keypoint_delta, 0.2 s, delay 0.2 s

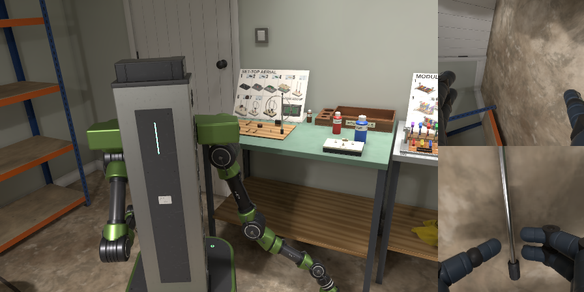R 432 1349 1204, -3 100 1, -85 -3 52, 20, tips 0 -19 130, 12 18 130, -12 18 131. L -452 1065 1575, 1 50 87, 0 87 -50, 126, tips 0 75 145, 12 -74 147, -12 -74 147. Base. Camera 1367, -2 37 93, 100 6 0

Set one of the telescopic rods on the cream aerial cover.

R500518499504500499496500503t500500500i500500500m500500500 L500500500t500500500i500500500m500500500 B500500500
